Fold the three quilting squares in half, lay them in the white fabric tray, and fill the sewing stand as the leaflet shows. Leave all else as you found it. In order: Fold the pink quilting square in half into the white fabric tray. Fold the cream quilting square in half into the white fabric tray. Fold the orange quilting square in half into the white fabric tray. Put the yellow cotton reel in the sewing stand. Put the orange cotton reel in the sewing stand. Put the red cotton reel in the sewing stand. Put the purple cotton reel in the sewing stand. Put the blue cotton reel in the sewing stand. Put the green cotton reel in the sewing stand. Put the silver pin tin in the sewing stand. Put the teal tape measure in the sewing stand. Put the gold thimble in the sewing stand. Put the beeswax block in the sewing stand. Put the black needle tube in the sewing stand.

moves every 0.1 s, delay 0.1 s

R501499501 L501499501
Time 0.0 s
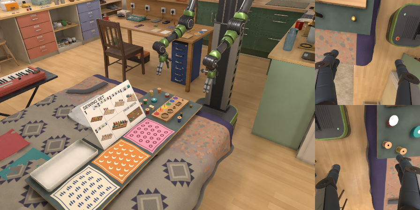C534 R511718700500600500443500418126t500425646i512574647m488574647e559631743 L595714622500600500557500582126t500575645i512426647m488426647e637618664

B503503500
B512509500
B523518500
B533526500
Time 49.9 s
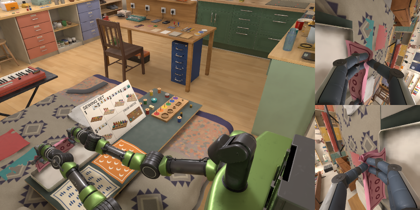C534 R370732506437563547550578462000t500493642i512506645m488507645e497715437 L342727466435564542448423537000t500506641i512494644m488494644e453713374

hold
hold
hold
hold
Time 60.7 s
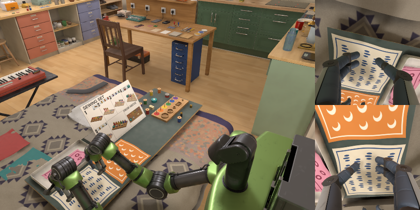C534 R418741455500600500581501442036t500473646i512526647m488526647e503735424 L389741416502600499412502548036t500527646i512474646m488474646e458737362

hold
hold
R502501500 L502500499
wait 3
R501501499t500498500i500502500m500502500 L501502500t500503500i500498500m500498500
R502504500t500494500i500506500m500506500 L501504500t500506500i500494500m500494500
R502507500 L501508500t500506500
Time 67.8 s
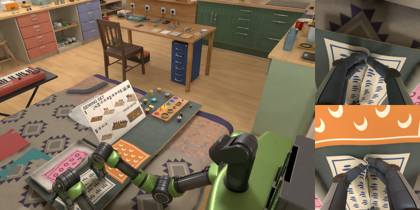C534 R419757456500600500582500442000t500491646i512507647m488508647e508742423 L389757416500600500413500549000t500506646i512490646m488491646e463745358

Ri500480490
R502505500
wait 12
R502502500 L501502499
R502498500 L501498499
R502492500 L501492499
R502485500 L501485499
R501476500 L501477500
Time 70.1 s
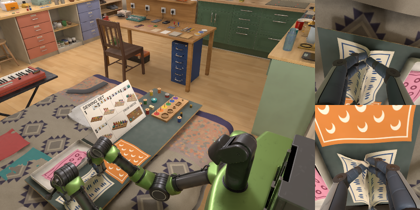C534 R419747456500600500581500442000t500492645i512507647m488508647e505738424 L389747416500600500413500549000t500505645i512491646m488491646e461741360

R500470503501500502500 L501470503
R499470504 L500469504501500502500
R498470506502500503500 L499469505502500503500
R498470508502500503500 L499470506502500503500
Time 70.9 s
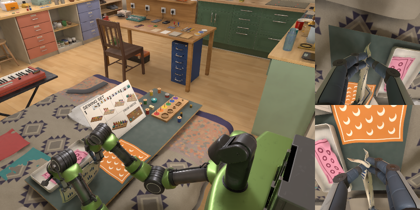C534 R417728460495600503581506442000t500493645i512507647m488507647e500729427 L388728420495600503413494549000t500505645i512491646m488491646e456731365

R499487505 L499487504
R500492503 L500492502501500501500
hold
hold
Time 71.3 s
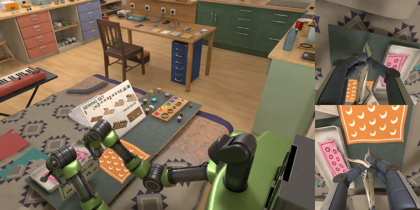C534 R417723462493600505581508442000t500493645i512507647m488507647e499726428 L387724422493600505413492549000t500505645i512491646m488491646e455728367

hold
hold
hold
hold
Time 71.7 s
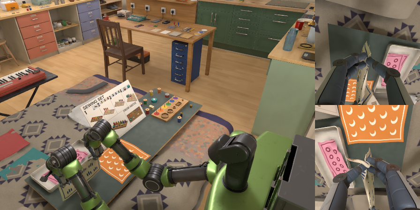C534 R417723462493600505581508442000t500493645i512507647m488507647e498726428 L387723422493600505413492549000t500505645i512491646m488491646e455728367

hold
hold
hold
hold
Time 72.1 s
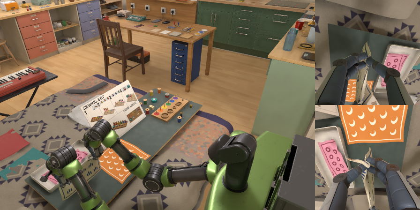C534 R417723462493600505581508442000t500493645i512507647m488507647e499726428 L387723422493600505413492549000t500505645i512491646m488491646e455728367

hold
hold
hold
hold
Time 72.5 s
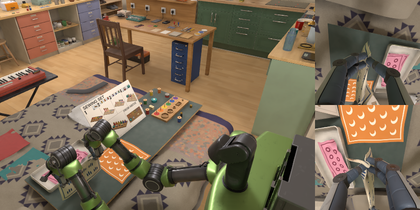C534 R417723462493600505581508442000t500493645i512507647m488507647e499726428 L387723422493600505413492549000t500505645i512491646m488491646e455728367

hold
hold
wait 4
R500499502501500501500 L500499502500500501500
R498499505 L497499504501500502500
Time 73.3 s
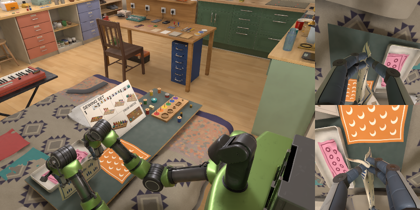C534 R417723462493600505581508442000t500493645i512507647m488507647e499726428 L387723422493600505413492549000t500505645i512491646m488491646e455728367

R494498509502500502500 L494498508502501503500
R491497512502500503500 L491497511502501504500
R488496515503500505500 L488496515503501505500
R485496518504500506500 L486496517503501506500
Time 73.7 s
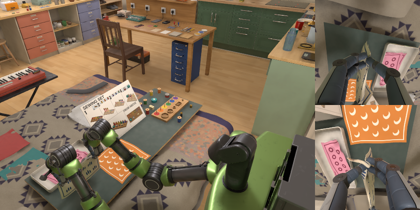C534 R415723465492599506581511442000t500493645i512507647m488507647e498725429 L385723424491599506414489549000t500505645i512491646m488491646e455727368

R484496519504500507500 L484496519504501506500
R483497520505500507500 L483496519504501507500
R483497520505500507500 L482496519505501507500
R482497520505500507500 L483497519505501508500
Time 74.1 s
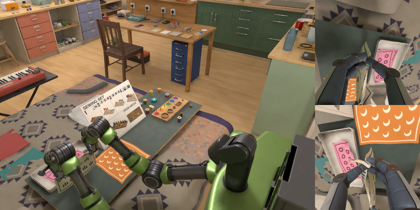C534 R409722471485598510580518443000t500493645i512507647m488507647e498723431 L380722430485598510415482550000t500505645i512491646m488492646e455725369

R482498520505500507500 L483499519505501508500
R482499520505500508500 L483500519505501508500
R483500519505500508500 L482500519505502508500
R483500519506500508500 L482500518505502508500
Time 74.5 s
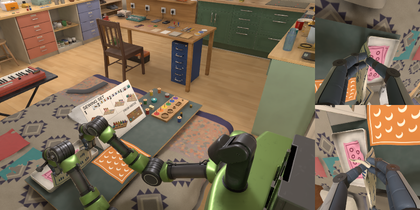C534 R402721478478596516578527444000t500493645i512507647m488507647e498721433 L374721437477596516418472550000t500505645i512491646m488492646e454723370

R483500519506500508500 L482500518505501509500
R483501519506500509500 L482500518506501509500
R483501519506500509500 L483501518506501510500
R483502519506500510500 L483502518506501510500
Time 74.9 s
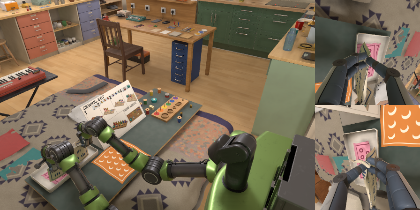C534 R396721484469593521576537446000t500493645i512507647m488507647e498720434 L367721444469593521421462549000t500505645i512491646m488492646e454721371

R483502519506500509500 L483502518506501510500
R482502518507500510500 L482503517506501510500
R482502518507500510500 L482502516506501510500
R483502517507500510500 L482503515506501510500
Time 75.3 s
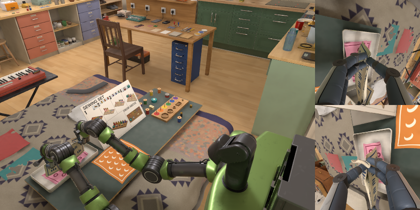C534 R390721491460588527571548449000t500493645i512507647m488507647e498720436 L361722450460587528427451547000t500505645i512491646m488492646e454721372

R483502517506500510500 L482503515506501510500
R483503516506500510500 L482504514506501510500
R483505516507501510500 L482505514506500510500
R484507516507501510500 L482507513506500510500
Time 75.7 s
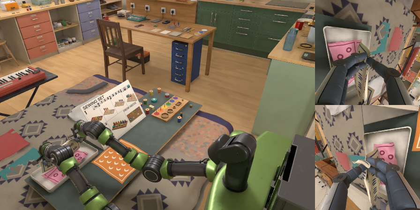C534 R383722497451581533566559453000t500493645i512507647m488507647e498719437 L354723456451580534433441544000t500505645i512491646m488492646e454720372

R485509516507501510500 L483508512507500510500
R487510515507501510500 L483509510507500510500
R490509514507501509500 L485508506506499510500
R493508510506501508500 L489507503505499509500
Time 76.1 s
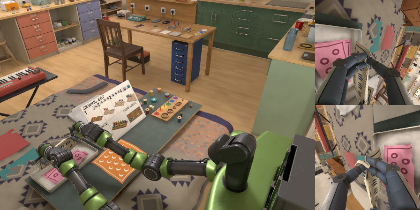C534 R376725503443572540558569457000t500493645i512506647m488507647e498718438 L348725462443572539440431540000t500505645i512491646m488492646e453718372

R498505507505501507500 L494505500504499508500
R502503503504501506500 L498503498503499506500
R505501501 L502501496502499504500
R508499499
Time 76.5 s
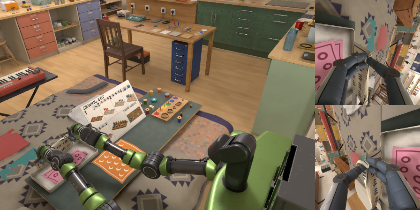C534 R371727506438565544552576461000t500493645i512506647m488507647e497715438 L343728465436565542446424536000t500505645i512491646m488492646e453715373

hold
hold
L508496489
hold
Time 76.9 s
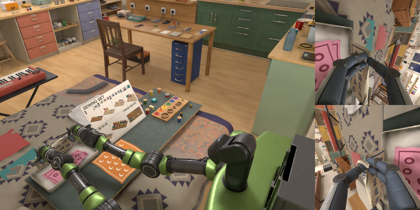C534 R370728507437563545551577462000t500493645i512506647m488507646e497714438 L342728466435563542447423535000t500505645i512491646m488492646e453714374

hold
hold
hold
hold
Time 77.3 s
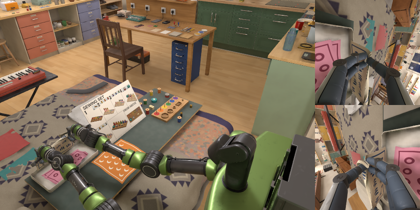C534 R370728507437563545551577462000t500493645i512506647m488507646e497714438 L342728466435563542447423535000t500505645i512491646m488492646e453714374

hold
hold
R513499496 L508499489
R513502496 L508502489
R514506496 L509506488
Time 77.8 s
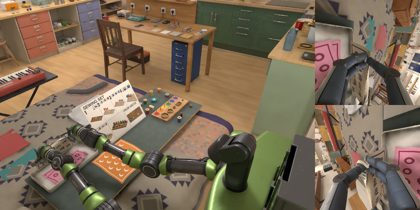C534 R370728507437563545551577462000t500493645i512506647m488507646e497714438 L342728466435563542447423535000t500505645i512491646m488492646e453714374

R515509495 L510508488500500499500
R517511494499500499500 L512510486499500498500
R518511494498500497500 L514510485498501496500
R520509492496500495500 L516509484496501494500
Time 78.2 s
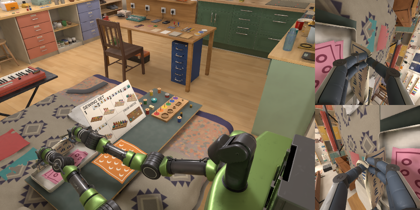C534 R371732506437564545551577462000t500493645i512506647m488507646e498717438 L343732465436564542447423535000t500505645i512491646m488492646e453717373

R521507491495499493500 L517507484495501493500
R522508489495499492500 L517507485494501492500
R521508490494499492500 L517508486494500492500
R519510490494500492500 L516510487495500492500
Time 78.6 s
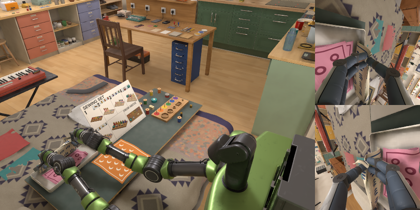C534 R375736503441570541556572459000t500493645i512506647m488507647e499721437 L347735462441570540442429540000t500505645i512491646m488492646e455722371

R517510490494500492500 L515511488495500492500
R516511491495500492500 L514513489495500492500
R516512491495500492500 L513513489495500492500
R515513492495500492500 L513514490495500493500
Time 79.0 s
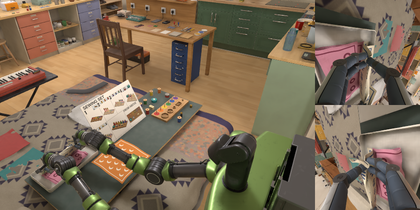C534 R380740500448577536563563455000t500493645i512506647m488507647e501725436 L352739459448578536436437544000t500505645i512491646m488492646e456725370

R514514492495500493500 L513515490495500493500
R514514492496500493500 L512516491495500493500
R513515493496500493500 L511516491495500493500
R512515493496500494500 L510514492496500494500
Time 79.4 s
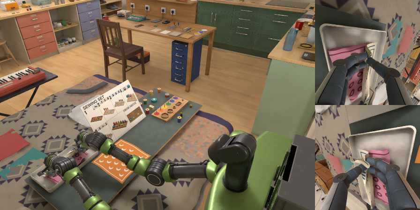C534 R384744498454583531568555452000t500493645i512507647m488507647e502726436 L356744456455584531431445547000t500505645i512491646m488492646e456727370

R510513494496501495500 L508513493496500495500
R508510496497501496500 L507510494
R506507497498500497500 L505508496498500497500
R505504498499500498500
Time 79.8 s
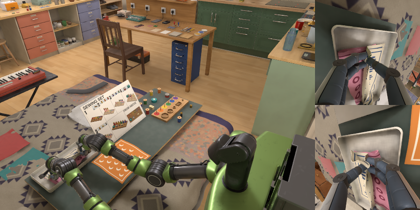C534 R387749496460587528571549449000t500493645i512507647m488507647e502727436 L358749454460587528428451550000t500505645i512491646m488492646e457727370

hold
L502500497
hold
hold
hold
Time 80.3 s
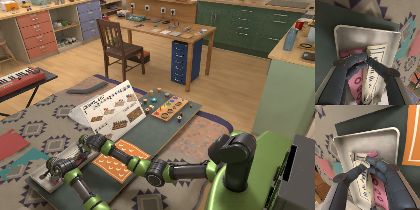C534 R387750495461588527572547449000t500493645i512507647m488507647e502727436 L359750454462588527427453550000t500505645i512491646m488492646e457727369

Rt500522487
Rt500516491i500487492m500487493 Lt500484490i500512494m500512494
Rt500498498i500503498m500503498 Lt500502497i500498498m500497498
Rt500483501i500517500m500516500 Lt500519500i500486500m500485500
Rt500479501i500519500m500519500 Lt500522501i500482501m500481501
Rt500481502i500518501m500518501 Lt500520502i500484502
Rt500492501i500508500m500509501 Lt500509501i500492501m500492501
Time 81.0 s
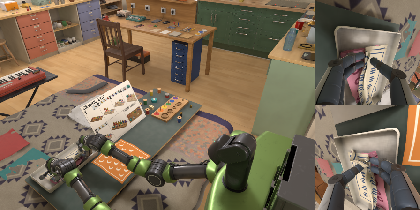C534 R387750495461588527572547449021t500480645i512518647m488518646e502727436 L359750454462588527427453550021t500519645i512481646m488481646e457727369

Rt500498500m500503500 Li500498500
hold
Lt500499500
hold
R503498499499500499500 L502498498499500499500
R503497499498500497500 L503497498498500498500
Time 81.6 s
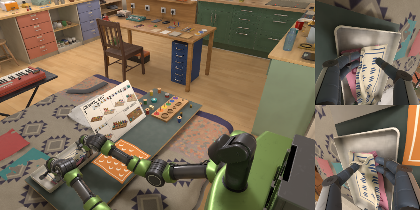C534 R387750495461588527572547449036t500473645i512526647m488526646e502727436 L359750454462588527427453550036t500527646i512474646m488474647e457727369

R503495499498500496500 L503495498498500497500
R503495499497500496500 L503495498497500496500
R503493499497500496500 L502494498497500496500
R503493499497500496500 L502492498497500496500
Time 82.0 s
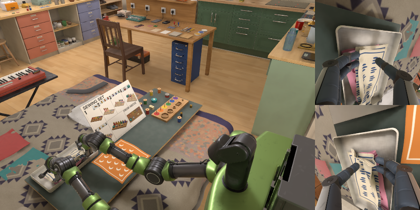C534 R387749495465591524574542448036t500473645i512526647m488526646e501724436 L359749454465590524426457552036t500527646i512474646m488474647e456725370

R503492499497500496500 L502492498498500496500
R503490499498500497500 L502490498498499496500
R503490499499500498500 L502490498
hold
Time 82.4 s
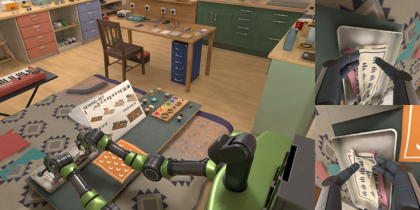C534 R388748495470593521576537446036t500473645i512526647m488526646e499719438 L359748454470593521423463553036t500527646i512474646m488474647e454720372

hold
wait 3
R502492499 L502492498
R501491499 L501491498
hold
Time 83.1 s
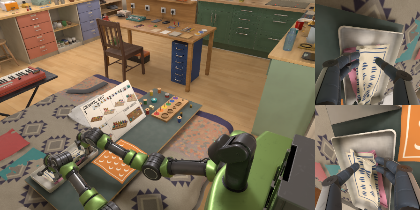C534 R388748495471594520576535446036t500473645i512526647m488526646e498718438 L359748454471594520423465553036t500527646i512474646m488474647e453718372

hold
hold
R504491499500501501500 L503493497
R506490498499501500500 L505493496501501501500
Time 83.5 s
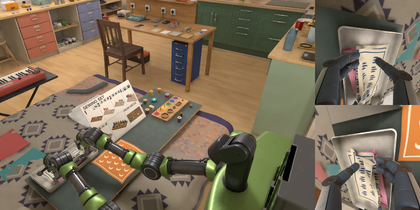C534 R387747495471594520576535446036t500473645i512526647m488526646e498717438 L359747454471594520423465553036t500527646i512474646m488474647e453718372

R508489498497501498500 L508494494500501500500
R510488497496500496500 L511494492499501499500
R512487496495500495500 L514492490499500498500
R514487495495500494500 L516490489499500498500
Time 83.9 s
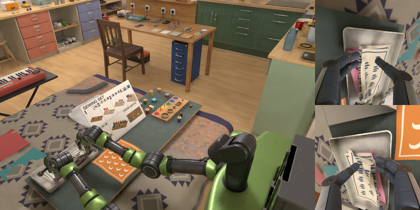C534 R389747495476596517578529444036t500473645i512526647m488526646e497715439 L361747452472594519423466554036t500527646i512474646m488474647e454720372

R515486494495500494500 L517490488499500498500
R515487493495500493500 L517492488498500497500
R515489491495500493500 L517493488497500496500
R515490491495500494500 L517494488497500496500
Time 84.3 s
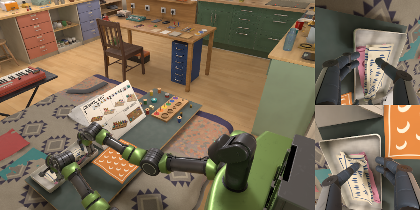C534 R394747492486599510580517442036t500473645i512526647m488526646e496712440 L366744449474595518422469554036t500527646i512474646m488474647e455724371

R516491490496500495500 L517493488497500495500
R516491490496500496500 L517493488497500495500
R517491489497500497500 L517492489497500495500
R517491488498500497500 L518493489497500495500
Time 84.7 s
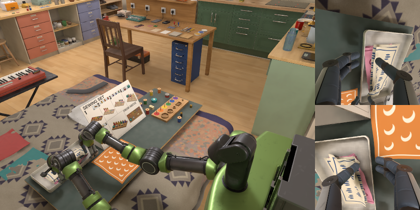C534 R399748489495600503581506442036t500473645i512526647m488526646e496710440 L371742445479597515420474555036t500527646i512474646m488474647e456726370

R517492488499500498500 L518492490497499495500
R516491488499500499500 L518492490496499495500
R516489489 L517491491496499495500
R514486489500500501500 L517491491497499495500
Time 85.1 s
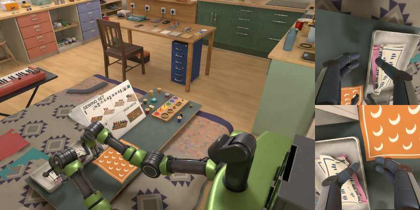C534 R404747486498600501581502442036t500473645i512526647m488526646e497715439 L376739442484598511419481555036t500527646i512474646m488474647e457727370

R514484489501500501500 L517490491497499496500
R513484489501500501500 L516490491497500496500
R513485490501500501500 L515490492497500496500
R512485490 L513491494
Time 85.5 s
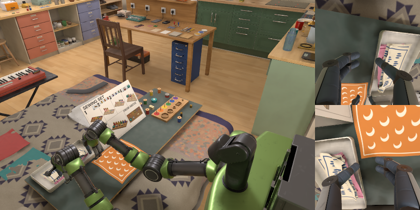C534 R407742482497600502581504442036t500473645i512526647m488526646e499720438 L382736439489599508418487555036t500527646i512474646m488474647e457726371

R512485491501500502500 L510492495498500497500
R512485491501500502500 L508494496
R511486492502500502500
R509488493502500502500
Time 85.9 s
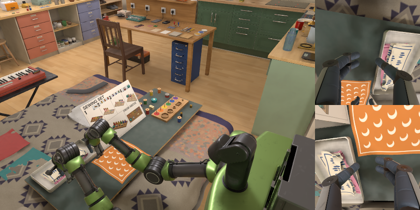C534 R411737480494600503581506442036t500473645i512526647m488526646e500723436 L385734438492600506417490555036t500527646i512474646m488474647e457726371

R508491495502500502500
R506493496501500502500
hold
hold
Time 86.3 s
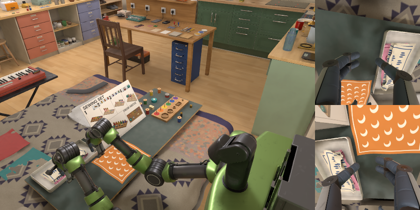C534 R413734478492600505581509442036t500473645i512526647m488526646e501726435 L385733438492600506417491556036t500527646i512474646m488474647e457726371

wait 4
R502501499 L502501498
hold
hold
hold
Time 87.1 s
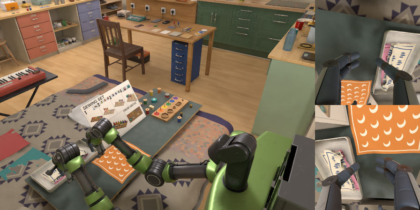C534 R413733478492600505581509442036t500473645i512526647m488526646e501726435 L385734438492600506417491555036t500527646i512474646m488474647e457726371

R500500500t500504500i500496500m500497500
R498500501501500501500t500511500i500488500m500489500
R495500503502500502500t500511500i500488500m500489500
R493501505502500503500t500511500i500488500m500489500
R491502507503500503500t500503499i500497499m500498499
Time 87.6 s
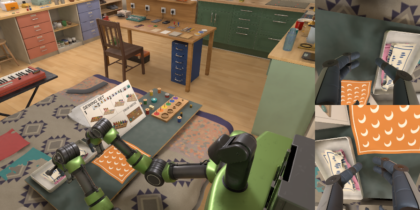C534 R412734479491599505581510442020t500481645i512518647m488519646e501726435 L385734438492600506417491555036t500527646i512474646m488474647e458726371

R489502508503500503500t500510496i500492497m500492497
R488503509503500504500t500501500i500498500m500499500
R487503509503500504500t500509497i500492498m500493498
R488505509503500504500t500514493i500488495m500489496
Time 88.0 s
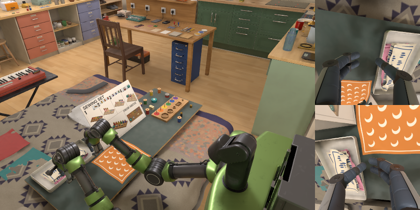C534 R408734481488599508580514442004t500489643i512510645m488512645e500724436 L385734438492600506417491555036t500527646i512474646m488474647e458726371

R488505508503500504500t500498501i500501500m500502501
R488506508503500505500t500501500i500498500m500498500
R488505508503499505500t500492505i500506503m500505503
R489506508504499505500t500499501i500500501m500500501
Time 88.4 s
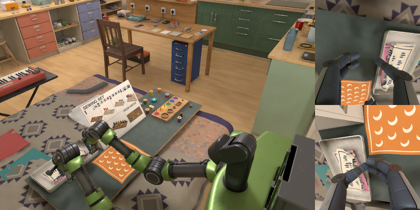C534 R404736485484598511580520443000t500493642i512506644m488509645e500724436 L385734438492600506417491555036t500527646i512474646m488474647e458726371

R489506508504500504500t500495503i500505502m500502502
R489507507503500504500i500503501
R489508507503500504500m500501501
R490508507503500505500
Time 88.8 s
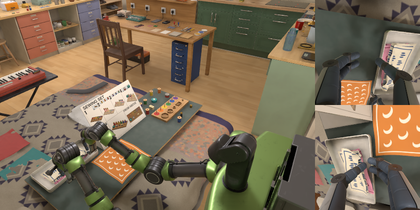C534 R399738488479597515579526444004t500489645i512510646m488510646e500723436 L385734438492600506417491555036t500527646i512474646m488474647e458726371

R490509508503500505500
R491510507503500505500
R491511507503500504500
R491512506503500504500
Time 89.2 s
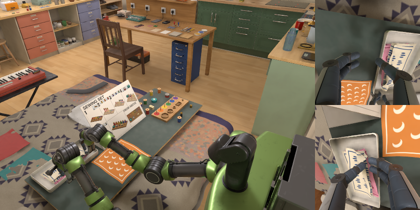C534 R395741491474595518577531445006t500488646i512511646m488511647e500723437 L385734438492600506417491555036t500527646i512474646m488474647e458726371

R491512506503500504500
R492512506503500505500
R493513506503500505500
R493514506503500505500
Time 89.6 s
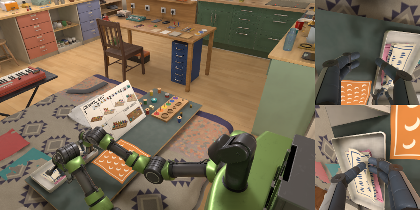C534 R391745493470593521576536446006t500488646i512511646m488511647e500723437 L385734438492600506417491555036t500527646i512474646m488474647e458726371

R494514506503500505500
R494513506504500505500
R494510507504500506500
R493507508505500507500
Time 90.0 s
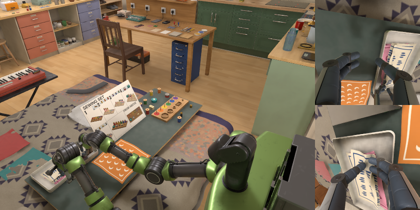C534 R388749496466591524574542447006t500488646i512511646m488511647e501724437 L385734438492600506417491555036t500527646i512474646m488474647e458726371

R493504509505501508500
R493502509506501508500
R493500509505501508500
R494498509505500507500
